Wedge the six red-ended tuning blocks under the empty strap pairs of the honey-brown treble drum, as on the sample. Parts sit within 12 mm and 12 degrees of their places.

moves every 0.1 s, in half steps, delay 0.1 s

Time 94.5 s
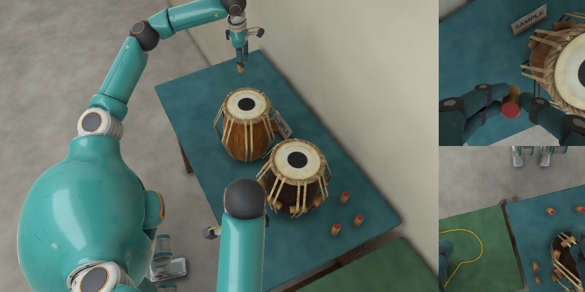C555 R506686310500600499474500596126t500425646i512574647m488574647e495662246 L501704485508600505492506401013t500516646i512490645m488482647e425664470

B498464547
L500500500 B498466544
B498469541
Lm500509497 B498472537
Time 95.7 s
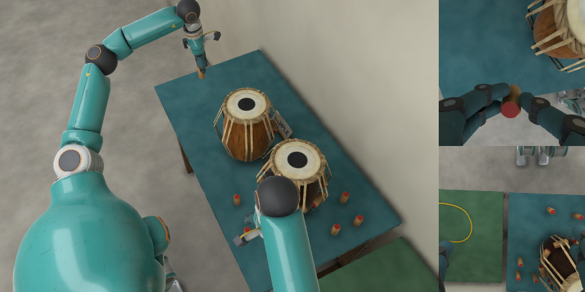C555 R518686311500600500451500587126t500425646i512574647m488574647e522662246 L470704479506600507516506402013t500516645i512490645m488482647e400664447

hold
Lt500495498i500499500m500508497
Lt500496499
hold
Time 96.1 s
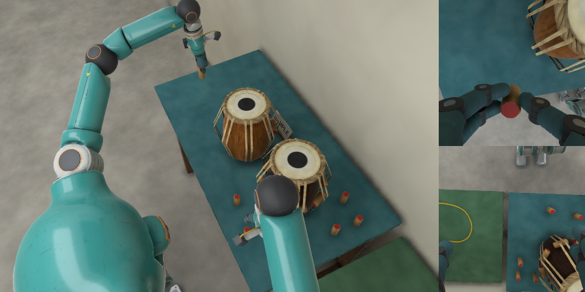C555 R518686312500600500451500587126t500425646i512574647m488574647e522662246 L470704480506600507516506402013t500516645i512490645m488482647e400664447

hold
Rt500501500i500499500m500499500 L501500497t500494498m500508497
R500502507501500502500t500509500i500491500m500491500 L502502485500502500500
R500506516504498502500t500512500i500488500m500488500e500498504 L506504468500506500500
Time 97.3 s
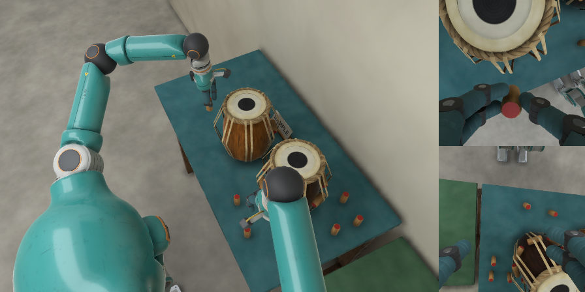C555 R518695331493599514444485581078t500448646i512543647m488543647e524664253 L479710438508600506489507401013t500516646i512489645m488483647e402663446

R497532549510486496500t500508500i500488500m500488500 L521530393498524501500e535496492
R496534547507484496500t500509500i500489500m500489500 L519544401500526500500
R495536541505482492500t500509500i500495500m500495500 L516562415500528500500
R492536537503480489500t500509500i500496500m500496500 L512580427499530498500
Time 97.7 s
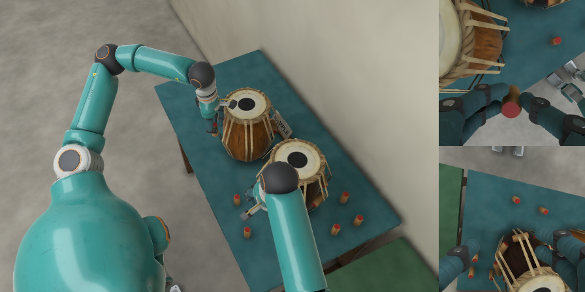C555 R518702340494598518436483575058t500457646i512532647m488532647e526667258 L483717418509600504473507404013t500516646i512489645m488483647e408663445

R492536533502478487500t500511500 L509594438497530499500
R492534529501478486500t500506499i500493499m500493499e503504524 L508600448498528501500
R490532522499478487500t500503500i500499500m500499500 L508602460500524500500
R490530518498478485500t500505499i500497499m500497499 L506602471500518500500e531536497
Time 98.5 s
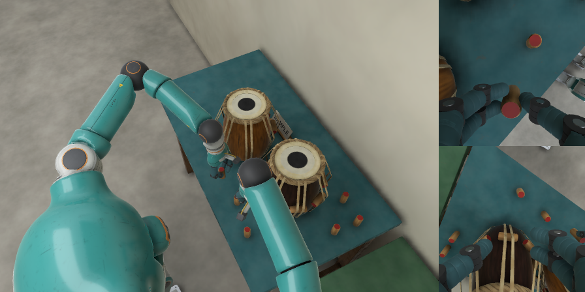C555 R514716350508598516413500549042t500469645i512529646m488529646e528671269 L486759402509600501447506416013t500516646i512489645m488483647e422679445

R493522507495478484500 L501576506
R493520507495478484500 L500562504
R494518506496480486500 L501542502
R496516505495482489500 L501528502
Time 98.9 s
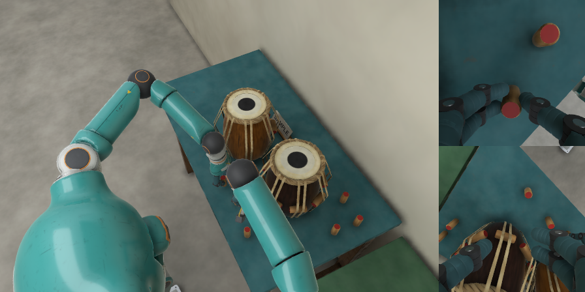C555 R513720352518597514406513532043t500469645i512529646m488529646e528672274 L486775403509600501446506416013t500516646i512489645m488483647e425690445

R497512502496488490500 L500516500
R498508501499492494500 L500510500
R498504501
Li500501500
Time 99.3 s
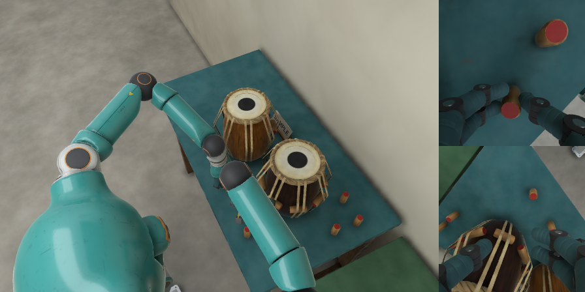C555 R513722352522597514405518526043t500469645i512529646m488529646e528672276 L486777404510600501447506416013t500516646i512489645m488483646e426691445

Lt500494498m500509498
Lt500493498
R500500500499498498500 Lt500495498m500507498
R501504502498494497500 Lt500499499m500503499
R498510504496486490500 L498500501t500501500i500499500m500499500
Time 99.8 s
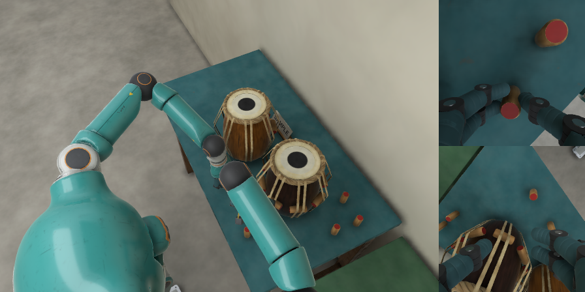C555 R513723352522597513405519524043t500469645i512529646m488529646e528672276 L486777404510600501447506416012t500515645i512490645m488482647e426691445

R497518507492476484500 Lt500503500i500497500m500498500
R494522509491466477500 L500498500t500504500i500495500m500497499
R493524511490460473500 L500492500t500505500i500494500m500496499
R494526513489456471500 L500484500t500512500i500485501m500489500e502484499
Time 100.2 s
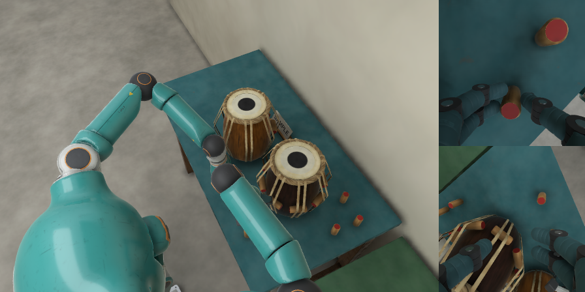C555 R512727354532594513405532504043t500469645i512529646m488529646e528673279 L486777404509600501447506416018t500519645i512487645m488480646e425691445

R492528514487452471500e494498529 L500474500t500519500i500478501m500481500
R493526516486452469500 L499464498t500524500i500472501m500475500
R493522519487452468500 L500446496t500527500i500470501m500472500
R493524519488452470500 L496438493t500526500i500471500m500473500
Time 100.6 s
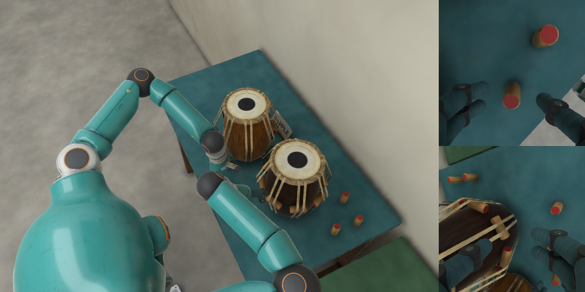C555 R511732357547586518420551468043t500469645i512529646m488529646e527673286 L486770403510600501447506416061t500540646i512463647m488460647e425687445

R492522521487452471500 L495424489t500528500i500471500m500471500
R490520522487452471500 L494416487t500524500i500478500m500480500
R490520525487452471500 L491414489500498500500t500515499i500486499m500488499
R490522525487452471500 L490418495500492496500i500494499
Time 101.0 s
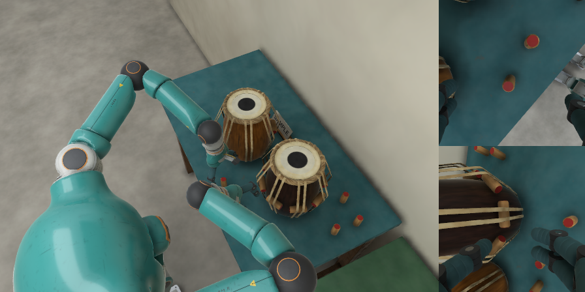C555 R510736362557577529450560438043t500469645i512529646m488529646e526673292 L485754401510600501447506416126t500572647i512430647m488428647e422679445

R487522529487454471500 L488428503498484492500
R486522530487454471500 L486438516498478489500e456468508
R484522531486452469500e488496531 L483450527498470485500i500499500e444470508
R483524529486452469500e486494530 L481458535496464482500
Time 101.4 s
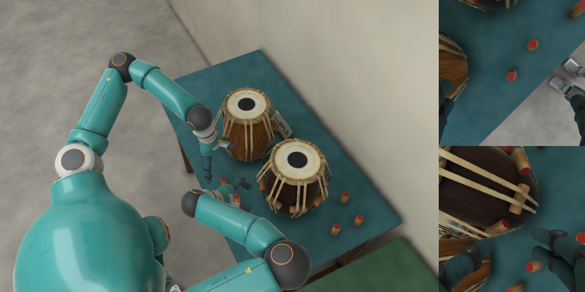C555 R507742370561567543494559419043t500469645i512529646m488529646e523674299 L482738404518598502462509408126t500575645i512427646m488426646e412670446

R481522530487454468500 L482458539496462479500
R479528531487454468500 L481462538497460480500
R479528531487454468500 L484464538497460480500
R478528530487456468500 L487466543496462482500
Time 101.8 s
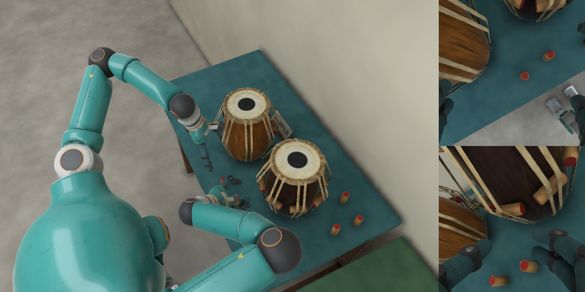C555 R503746376559558556530548418043t500469645i512529646m488529646e520673305 L479730411530595506488510401126t500575645i512426646m488426646e401668448

R475530527486456466500 L493474549496462482500
R472530527488456465500 L499482557497460480500
R472532527488456465500 L508490563496460479500
R472532524488456465500 L514496569496462479500
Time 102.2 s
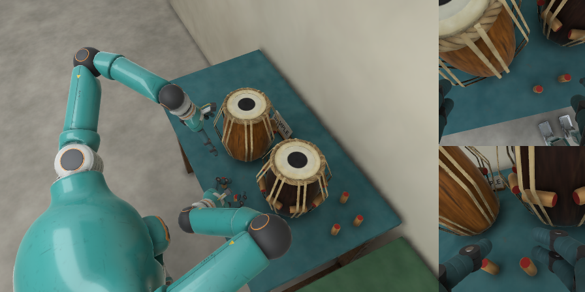C555 R497752383552550569566528430043t500469645i512529646m488529646e516674312 L478725422540590514519507402126t500575645i512426646m488426646e389667448

R469534522489456462500 L516500565498464482500
R468534520490458461500 L514502557500468484500
R464534517491458463500 L511502540499478487500
R462534514493460462500 L506500529499486491500
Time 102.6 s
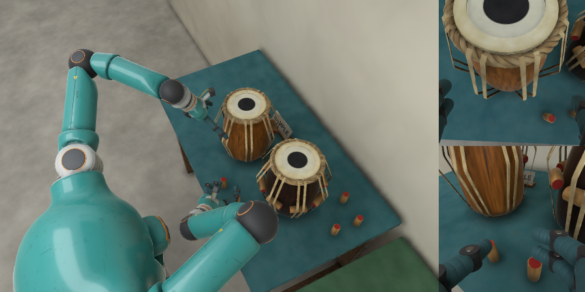C555 R490759388541543580589501454043t500469645i512529646m488529646e510676321 L481725436547585524543501410126t500575645i512426646m488426646e385669448

R464532510494462464500
R469528510495468468500 L500500504500498500500
R476520507495476477500
R483514503498484485500
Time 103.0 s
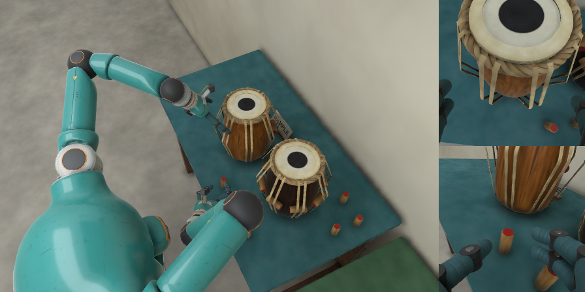C555 R483765391529538588595475479043t500469645i512529646m488529646e503679329 L482725438548584526547500412126t500575645i512426646m488426646e384669449

hold
R497502499499498498500
hold
hold
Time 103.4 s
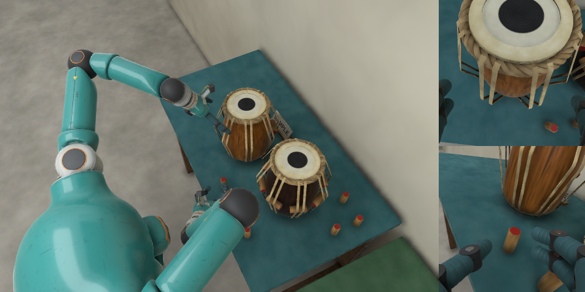C555 R481766391527537589594470484043t500469645i512529646m488529646e501679331 L482725438548584526547500412126t500575645i512426646m488426646e384669449

R501504506 L506510501
R507506515 L514520503
R513510525 L521534508
R515514533 L528542511e528508504
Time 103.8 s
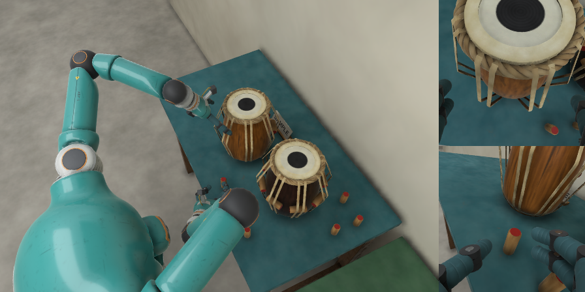C555 R482767394527537589594470484043t500469645i512529646m488529646e500680331 L484729439548584526547500412126t500575645i512426646m488426646e387671449

R515518536 L526546512
R516518537 L523540511
R513518532 L517530508
R508516525 L511518507
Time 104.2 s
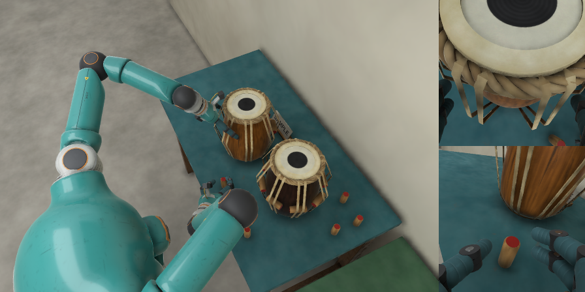C555 R485771401527537589594470484043t500469645i512529646m488529646e500682332 L489737441548584525547500412126t500575645i512426646m488426646e391673450

R505512516
R504508510 L500502500
L500500500
hold
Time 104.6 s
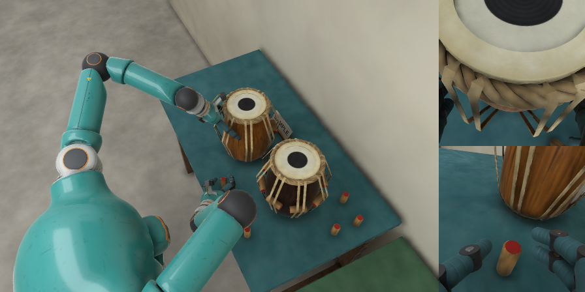C555 R486773404527538589594470484043t500469645i512529646m488529646e499685333 L490738442548584525547500412126t500575645i512426646m488426646e393674450

hold
R500500500
Rt500504500i500496500m500496500 Lt500495500i500505500m500505500
R501502502t500512500i500488500m500488500 L500502500t500487500i500512500m500513500
R500504504t500512500 L500504500500498500500i500512500
Rt500512500i500488500m500488500 Lt500490500i500511500m500511500
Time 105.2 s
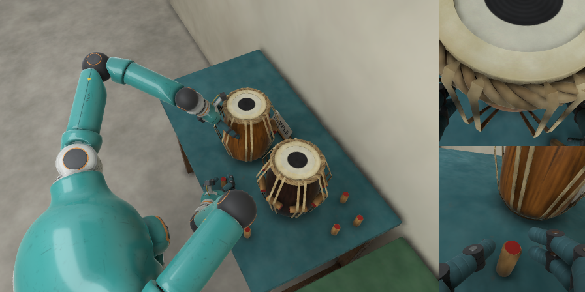C555 R487773405527538589594470484030t500476646i512523647m488523647e499685333 L490738442548584526547500412115t500567646i512434647m488435647e393674450

Rt500506498i500495499m500495499 L500502500t500493500i500511500m500512500
Rt500503500i500497500m500497500 Lt500494500i500511500m500501500
Rt500506498i500496499m500494498 L500502500t500495500i500510500m500499500
Rt500514495i500490497m500488496 Lt500494500i500504500
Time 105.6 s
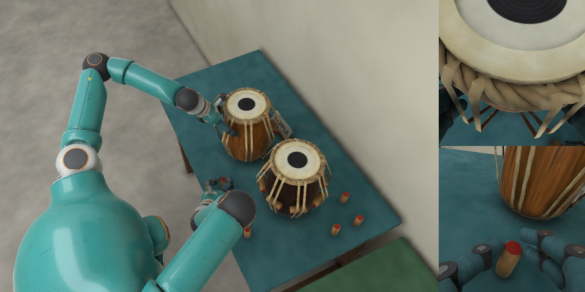C555 R486774405527538589594470484017t500482645i512516646m488518647e499686333 L490739442548584526548500412096t500558646i512447647m488441646e393674450

R500498500t500521490i500485494m500482493 Lt500493500i500499500m500499500
R500490500t500517492i500489495m500483493 Lt500500501i500504501m500505501
R500480500501502502500t500514494i500495498m500483494 Lt500489501i500515500m500515501
R500468500504504507500t500509497i500501501m500483494 L498500504500504500500t500478500i500525499m500525501
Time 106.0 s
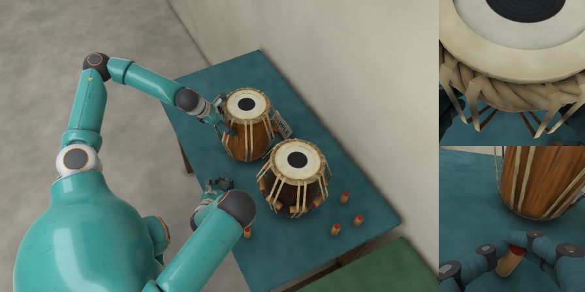C555 R486772405527538589594471484006t500488643i512503641m488520647e499685333 L490739442548584526548500412094t500555646i512447647m488440647e393674450

R500462500508508514500t500507498i500503502m500484495 L496500505500508500500t500472498i500525498m500525500
R501462497515516524500t500506498i500503502m500485495 L495500510500514500500t500470497i500527498m500525500
R499466498520522532500t500505499i500504502m500487496 L492500514499520498500
R497472499523524538500t500503499i500504502m500488497 L489500521499526498500t500473498
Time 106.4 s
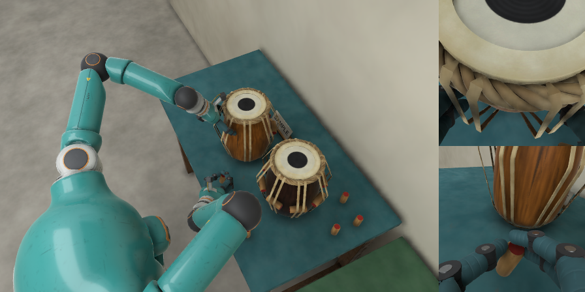C555 R486764404531533589595489472009t500487645i512506643m488520647e503683329 L489739443549584523541501409088t500552646i512449647m488444647e390674450

R498476501525526541500t500502499i500505501m500489496 L490500525499532498500
R499478498525526541500t500502499i500504501m500491497 L491500527499536498500
R499478498526526543500t500501499i500504501m500493497 L493500528499538498500
R500478500528526542500t500504499i500502501m500492498 L495500526499540498500
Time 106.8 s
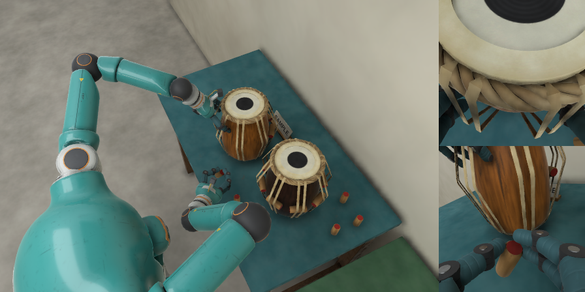C555 R486759404537528589588520457013t500484645i512510645m488518647e507688326 L487739447553584513523501403088t500552646i512449646m488444647e385674450

R500478500528526542500t500507498i500499500m500490497 L497500525497540499500
R499480498529524543500t500510497i500497499m500489497 L499500524497540499500
R499482498529522543500m500489496 L500500523499540498500
R499484498529520543500t500508497 L502500522499538498500
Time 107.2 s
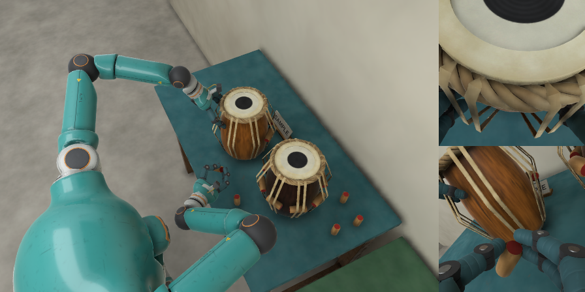C555 R486755403546523586567555450012t500485645i512510645m488518647e511697322 L486739453554584499498501400088t500552646i512449646m488444647e382674450

R499484498531518542500t500505498i500501500m500490497 L503500520499538498500
R499484498533518543500t500504499i500502501m500491497 L502500515500534500500
R499484498532518541500t500503499m500492497e501542486 L503500512498530501500i500529498
R499486498528516539500i500502501e500536488 L502500508498524501500
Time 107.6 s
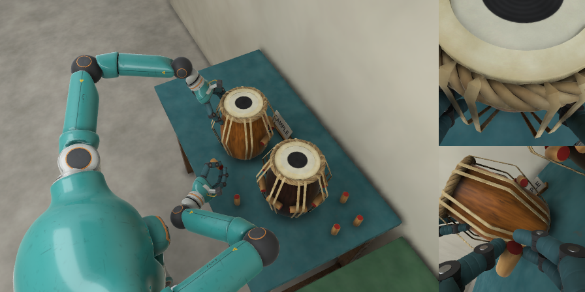C555 R486752403551518584538583459012t500484646i512510645m488518647e513707318 L487739457553584489478501402088t500551646i512448646m488444647e383676450

R499488498524514535500m500493498 L500500504499518498500
R499492498517510525500t500503499i500502500
R501492497512506516500
R499496498507504507500i500501500 L498500497498508501500
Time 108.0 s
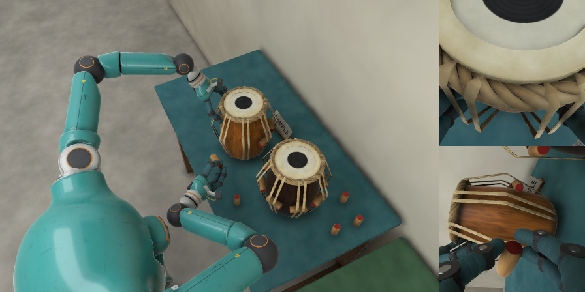C555 R486749402555517582515595471014t500484646i512511645m488518647e513714316 L487739459553584485471501404088t500551645i512448646m488443646e385677451

Rt500505498m500492497
Rt500506498i500499500m500491497
R500500500i500498500
Rt500507498 Lt500481499i500522499m500519501
R502500503500502500500t500506498 Lt500494500i500508500m500507501
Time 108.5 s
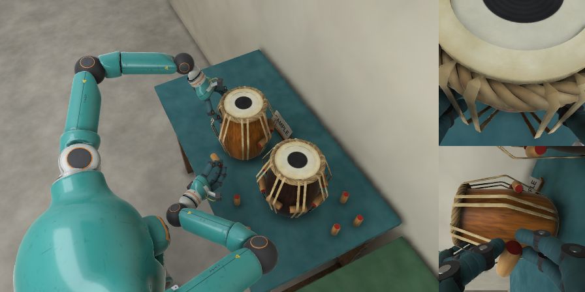C555 R486749402555516582513595473013t500484646i512511645m488517647e512715315 L487739459552584484469501405088t500551645i512448646m488443646e385677451

R508500509500504500500 L497498495t500501500i500499500m500499500
R514500515500508500500t500504498i500501500m500492498 Lt500503500i500498500m500499500
R516500518500510500500t500504499m500493498 Lt500504500i500498500m500499500
R515500517500510500500t500503499i500502500 Lt500505501i500498501m500498501
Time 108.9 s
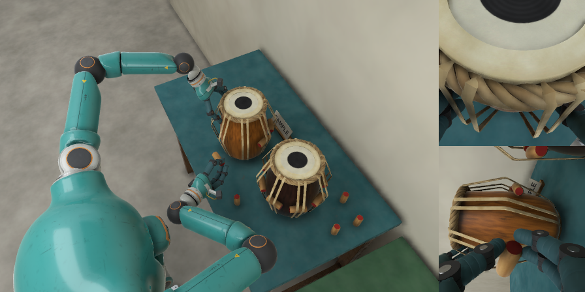C555 R488749404558516580512595472013t500484646i512510645m488518647e511716316 L487739458552584483468500405093t500552645i512445646m488439646e385677451

R512500512500506500500 Lt500514501i500489501m500492501
R506500506 Lt500519501i500480500m500487501
Rt500504498 Lt500516500i500482499m500489500
Rt500505498i500499500m500492497 Li500492499m500495499
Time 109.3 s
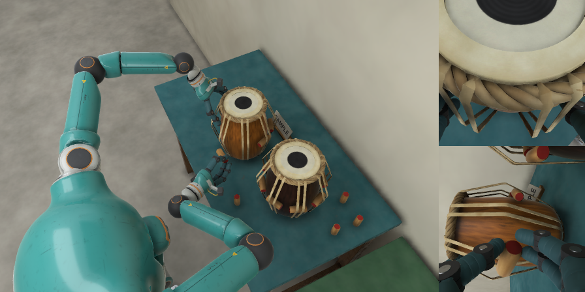C555 R491749407562516577510595472014t500483646i512512645m488518647e510716318 L487739458552584482468500405124t500569647i512429647m488428647e385677451

Rt500506498 Lt500503499
R500500500500502500500t500507498i500498500m500490497 Li500502501m500501500
Rt500508497i500498499
R503498501t500507498
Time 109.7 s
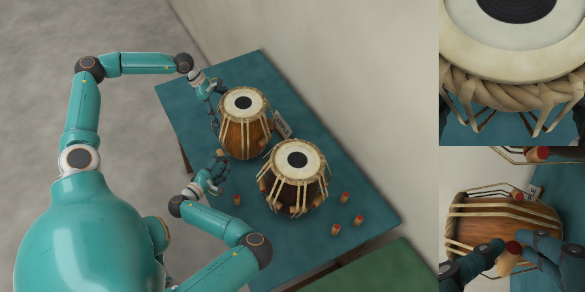C555 R491749407562516577510595472013t500484646i512511645m488517647e510716318 L487739458552584482468500405126t500574646i512425646m488426646e385677451

R510496501t500506498i500499500m500491497 Li500501500
R520496509497500499500t500505498
R529496520497498499500t500504498i500501500m500492497
R532498530t500504499i500501501
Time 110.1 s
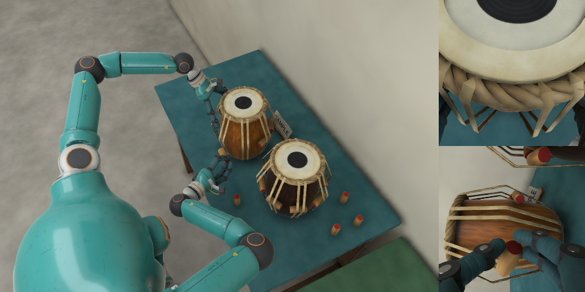C555 R494749408562517576510595471012t500484646i512510645m488518647e511715317 L487739458552584482468500405126t500575646i512426647m488426647e385677451

R530500533500496500500t500504499i500502501m500493498
R522500536500492500500t500505498i500501500m500491497
R514500534500488500500m500492498
R503500531500484500500m500493498
